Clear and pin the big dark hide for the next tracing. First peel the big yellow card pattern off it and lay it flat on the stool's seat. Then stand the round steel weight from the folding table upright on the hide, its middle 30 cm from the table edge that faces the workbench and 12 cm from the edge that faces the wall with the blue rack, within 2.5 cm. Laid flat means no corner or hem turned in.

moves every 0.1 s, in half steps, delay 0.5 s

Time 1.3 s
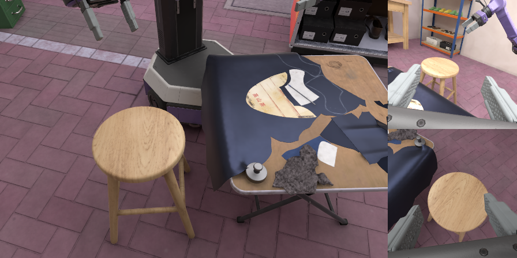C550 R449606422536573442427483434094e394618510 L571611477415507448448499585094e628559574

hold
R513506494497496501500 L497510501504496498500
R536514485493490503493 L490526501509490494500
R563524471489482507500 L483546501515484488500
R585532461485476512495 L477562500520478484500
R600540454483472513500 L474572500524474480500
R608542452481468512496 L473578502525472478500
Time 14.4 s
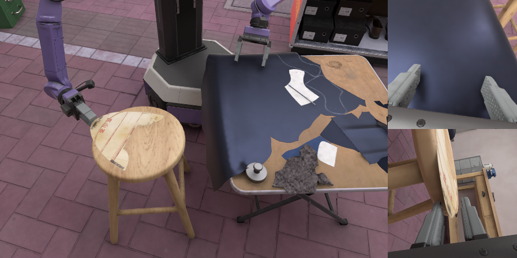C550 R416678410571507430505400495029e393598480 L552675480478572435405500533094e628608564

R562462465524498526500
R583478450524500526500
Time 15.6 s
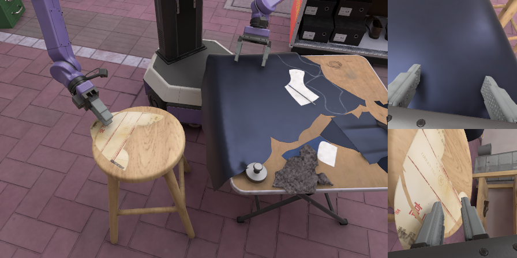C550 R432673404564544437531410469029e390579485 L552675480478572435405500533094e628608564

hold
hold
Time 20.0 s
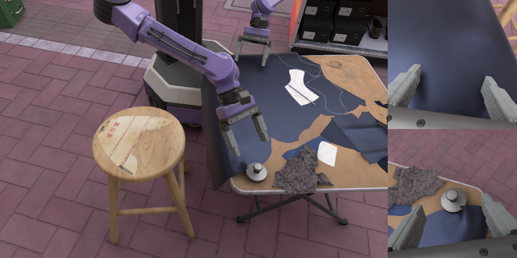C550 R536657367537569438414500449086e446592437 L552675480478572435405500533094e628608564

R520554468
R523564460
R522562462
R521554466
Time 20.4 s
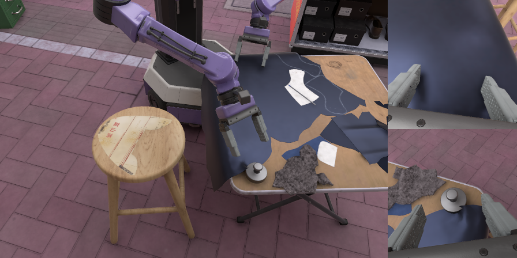C550 R536657367537569438414500449086e446592437 L552675480478572435405500533094e628608564

R517542473
R513532475
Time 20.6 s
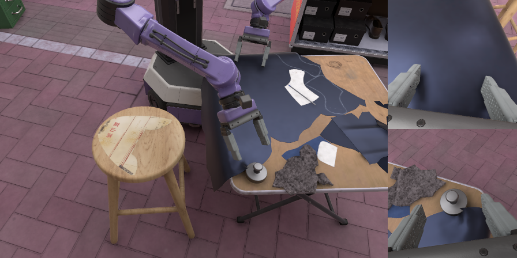C550 R538661364537569438414500449086e448593437 L552675480477572434405500533094e628608564

R508518484
hold
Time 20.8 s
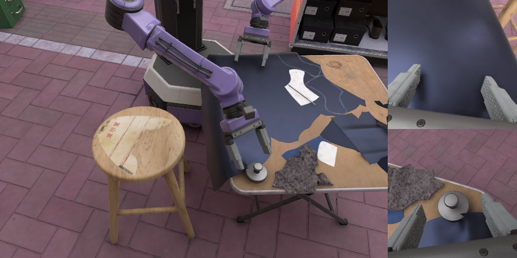C550 R540667361537569438414500449086e453596436 L552675480477572434405500533094e628608564

hold
R501502498500500500460
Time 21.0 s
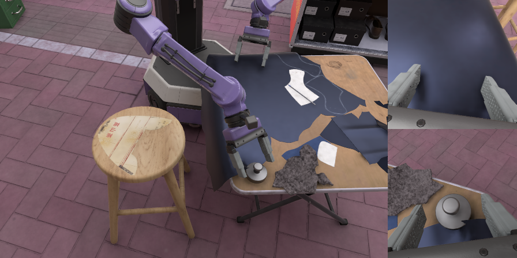C550 R542671358537569438414500449086e458599437 L552675480477572434405500533094e628608564

R501502498500500500460
R501504498500500500460
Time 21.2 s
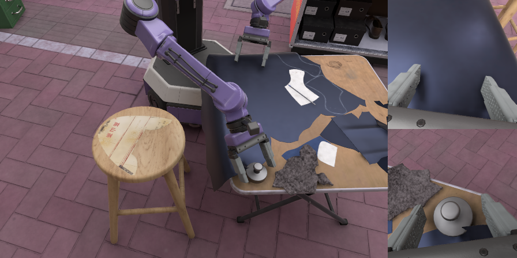C550 R543674356537569438414500449086e462601437 L552675480477572434405500533094e628608564

R501504498500500500460
R501504498500500500490
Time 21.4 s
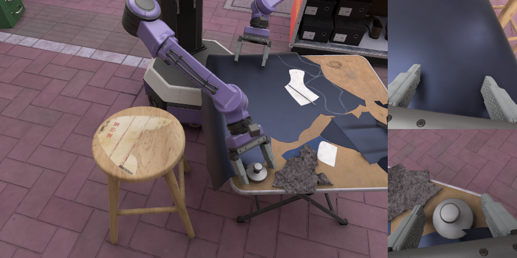C550 R543674355537569438414500449086e463602437 L552675480477572434405500533094e628608564

R500504500500500500490
R500504500500500500490
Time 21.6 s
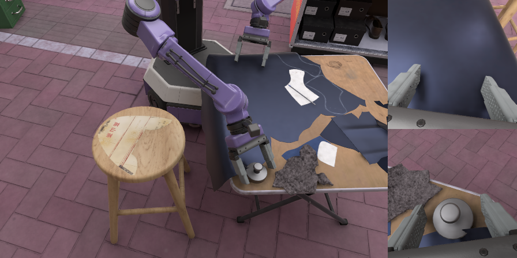C550 R543674355537569438414500449068e463602437 L552675480477572434405500533094e628608564

hold
R501504498
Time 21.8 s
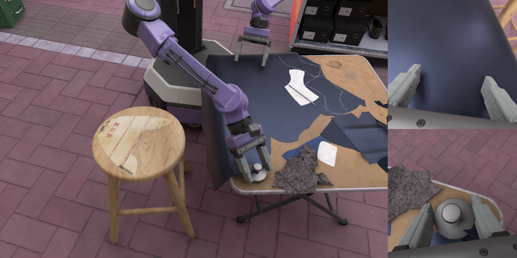C550 R543674355537569438414500449058e463602437 L552675480477572434405500533094e628608564

hold
hold
hold
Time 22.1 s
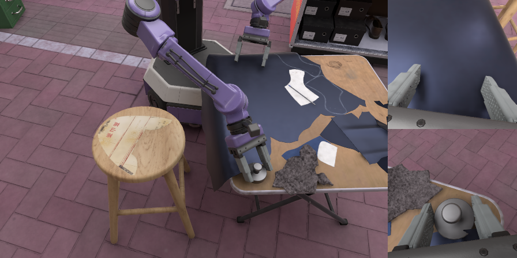C550 R543674356537569438414500449058e463602437 L552675480477572434405500533094e628608564

R500502486
R498500473
R496500465
R495498459
R493498455
R493496455
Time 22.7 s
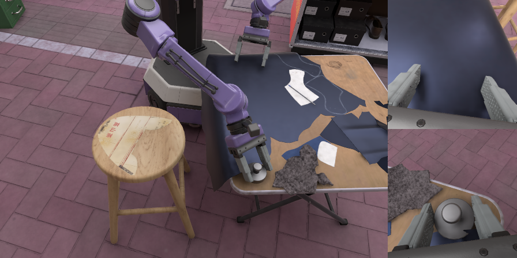C550 R543674355537569438414500449058e463602437 L552675480477572434405500533094e628608564

R492496464
hold
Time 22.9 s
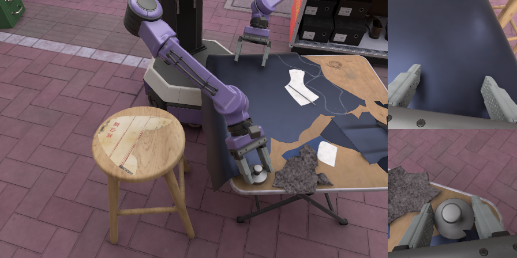C550 R543674354537570438414501449058e464602438 L552675480477572434405500533094e628608564

hold
hold
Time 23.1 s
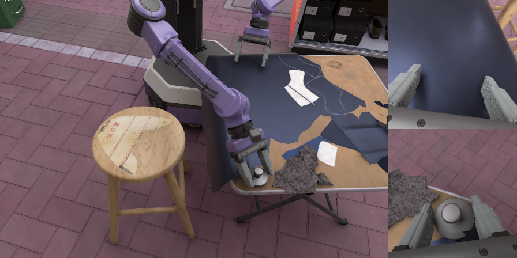C550 R543674351537570439414501449058e466603438 L552675479477571434406500533094e628608564

hold
L503524507
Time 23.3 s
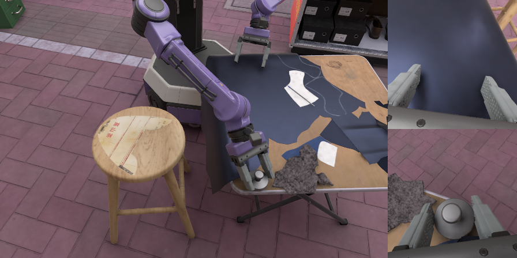C550 R543674349537571440414502449058e469603438 L552675479477571433406500533093e628609564

hold
hold
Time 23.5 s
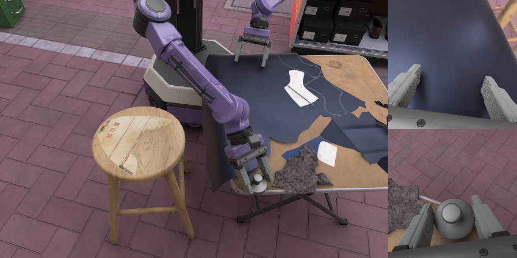C550 R542673346537570438414500449058e470604439 L552675479477571433406500533094e628609564

hold
hold
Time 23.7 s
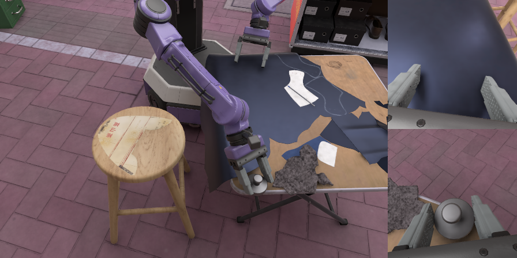C550 R542674346537569438414500449058e470604439 L552675479477571434406500533094e628608564

R501476510 L505520508
R504450524 L505516508
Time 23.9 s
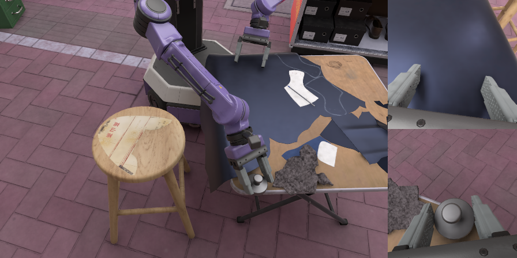C550 R542673346537569438414500449058e470604439 L552675479477571434406500533094e628608564

R509432553500496500500 L505514508
R516434581500492500500
R520458607502488501500
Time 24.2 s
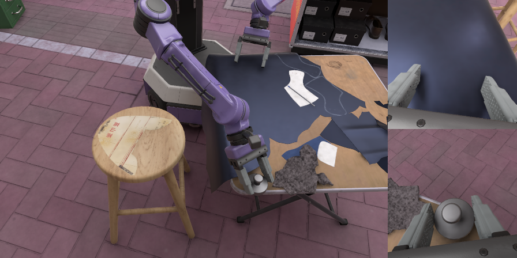C550 R542673346537569438414500449058e470604439 L552675479477571434406500533094e628608564

R524480624502484501500
R526498632500482500500
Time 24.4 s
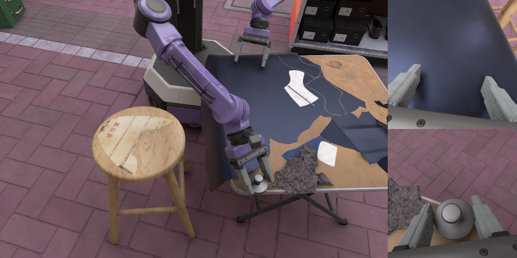C550 R542673347537569438414500449058e470603438 L552675479477571434406500533094e628608564

R528504633500482500500e456504506
R526504632501482498500e466506505
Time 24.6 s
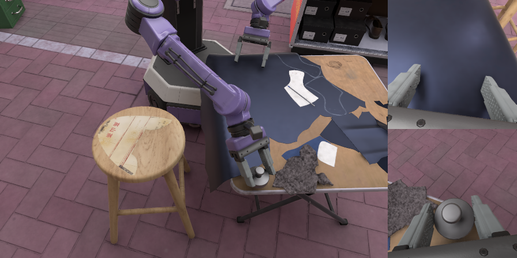C550 R543666350537569438414500449058e464598437 L552675479477572434406500533094e628608564

R526504632501482498500 L502514504
R526504632500482500500
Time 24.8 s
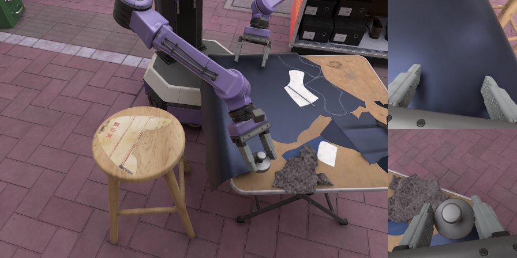C550 R544662359539569439416500446058e457594436 L552675479477572434406500533094e628608564

R528504633500482500500
R527508630502482501500
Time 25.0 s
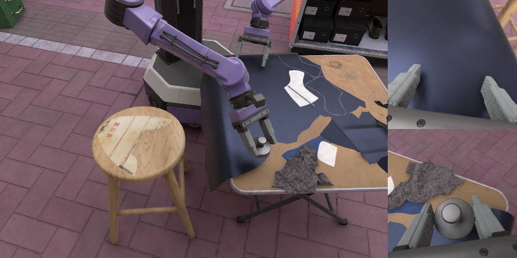C550 R546661368541569441418500442058e452592436 L552675479477572434406500533094e628608564

R524516621502484501500
R517538586500488500500
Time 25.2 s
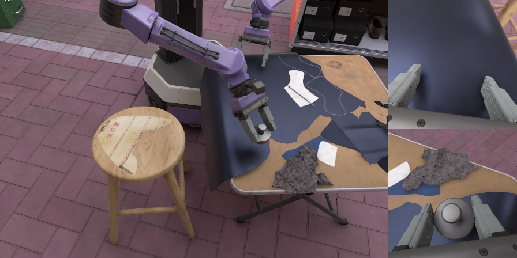C550 R549662383545569444422500437058e449593437 L552675479477572434406500533094e628608564

R508558547
R504558517
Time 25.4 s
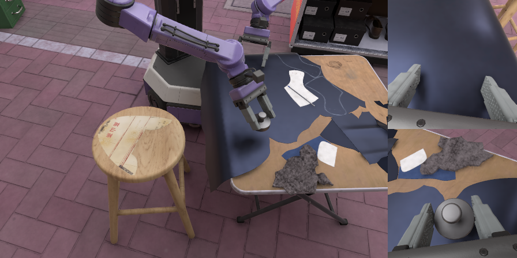C550 R551662395549569446426500433058e447593437 L552675479477572434406500533094e628608564

R501546506502498501525
R502524501
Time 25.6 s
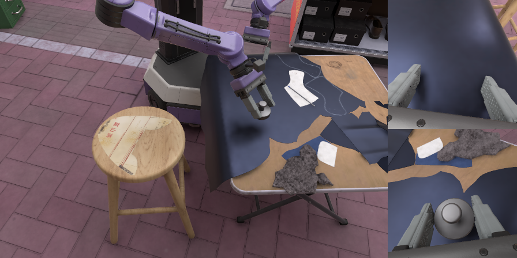C550 R553663407551569449430500429058e447593437 L552675479477572435406500533094e628608564

hold
R498504499500500500500
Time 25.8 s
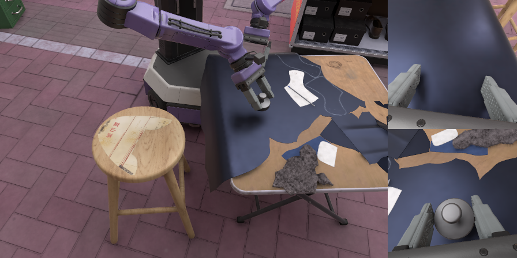C550 R555665417553569452433500426058e449595437 L552675479477572434406500533094e628608564

hold
hold
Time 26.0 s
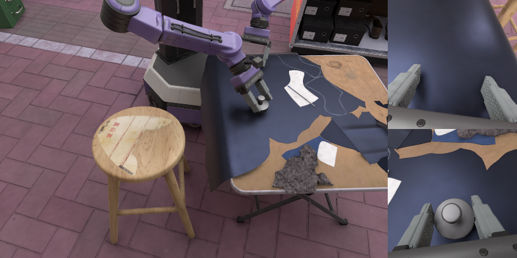C550 R556671419554569452434500425058e450598437 L552675479477572435406500533094e628608564

R500502500
hold
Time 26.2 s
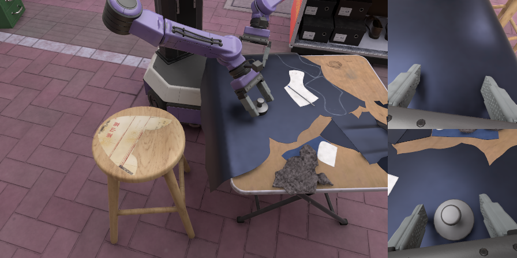C550 R556674419554569453434500425083e451599437 L552675479477572434406500533094e628608564

hold
R490482508 L502496504
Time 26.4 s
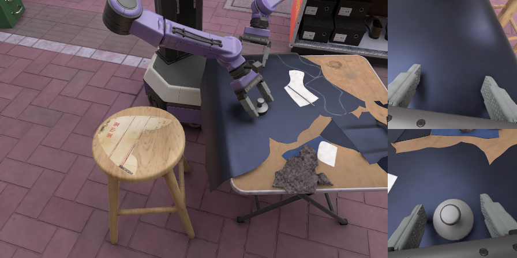C550 R556674419554570453434500425083e451599437 L552675479477572434406500533094e628608564

R480458516 L504476505
R469430528 L512448503
R462414535 L521426501
R458410537 L529424499
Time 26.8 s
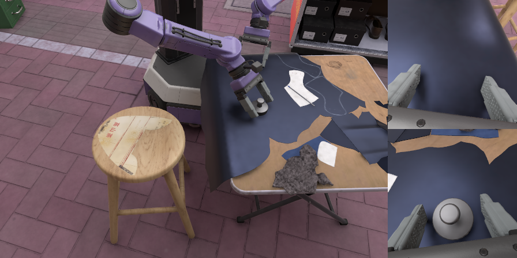C550 R556674419554569452434500425083e451599437 L552675479477572434406500533094e628608564

R459416536e443468512 L532432499
R468432529 L529446499
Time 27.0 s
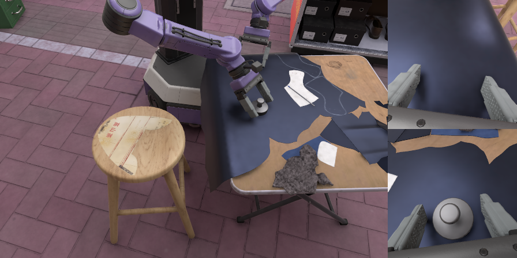C550 R555674419554569453434500425083e450599437 L553675480477572435406500533094e628608564

R477450521 L522462499
R488472511 L512478500
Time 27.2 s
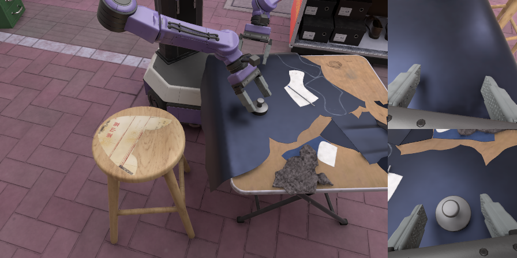C550 R553668422554569453434500425083e447596437 L553671480478573435405500532094e629605564

hold
hold
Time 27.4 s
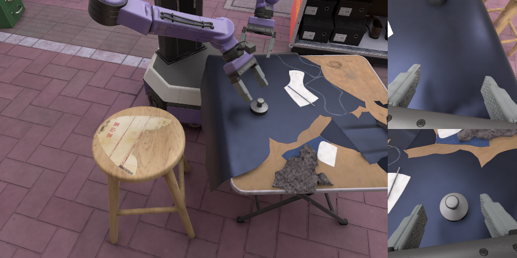C550 R549659425554569452434500425083e441592438 L556664480478573435405500532094e631600566

hold
hold
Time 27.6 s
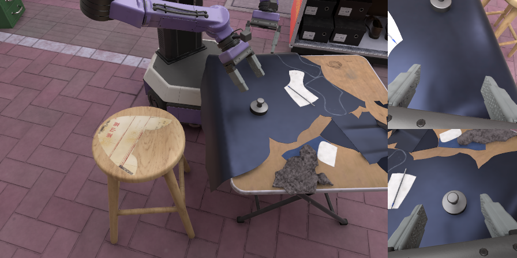C550 R545652428554569452434500425083e436589439 L559658480478573436405500532094e632596569

hold
hold
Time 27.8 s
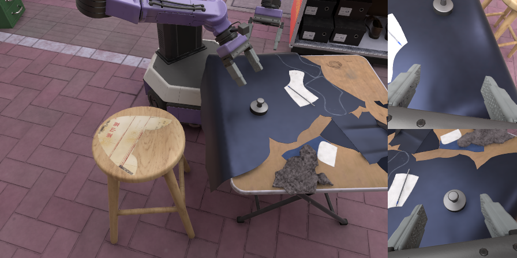C550 R544649429554569452434500425083e435588440 L560656480478573436405500532094e632594570

hold
hold
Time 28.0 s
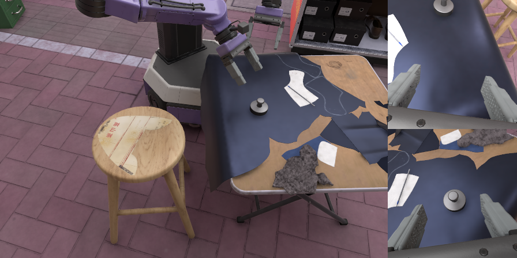C550 R543649429554569452434500425083e434588440 L560655480478573436405500532094e632593570

hold
hold
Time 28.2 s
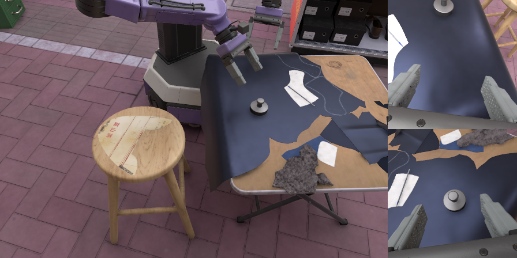C550 R544649429554569452434500425083e435588440 L560655480478573436405500532094e632594570

hold
hold
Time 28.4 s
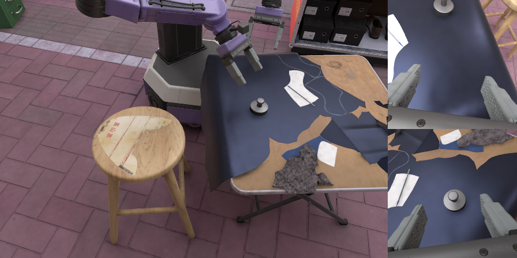C550 R544649429554569453434500425083e435588440 L560656480478573436405500532094e632594570

hold
hold
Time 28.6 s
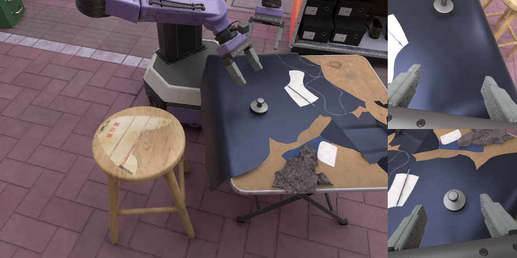C550 R544649429554569453434500425083e435588440 L560656480478573436405500532094e632594570

done
